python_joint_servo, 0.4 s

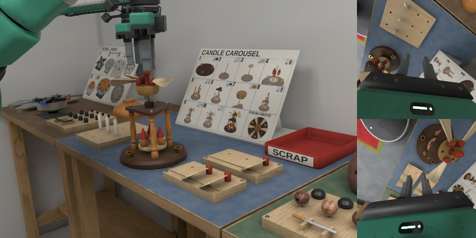R joints 131 32 -117 113 -58 75 117, 492 -114 270, 0 2 -100, 75 66 1, 22. L joints 108 37 -99 86 -76 93 -21, 652 208 252, 0 0 -100, 94 35 0, 32. Torso joints 658. Base. Camera -12 -865 362, 59 77 -24, 78 -62 -6
right.servo_j([2.292, 0.558, -2.045, 1.969, -1.020, 1.305, 2.037])
right.gripper.move(0.022)
left.servo_j([1.886, 0.638, -1.726, 1.499, -1.324, 1.620, -0.370])
left.gripper.move(0.032)
torso.move(0.658)
base.move(0.000, 0.000, 0.000)

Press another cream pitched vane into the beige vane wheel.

right.servo_j([2.154, 0.764, -2.103, 2.043, -1.243, 1.297, 1.460])
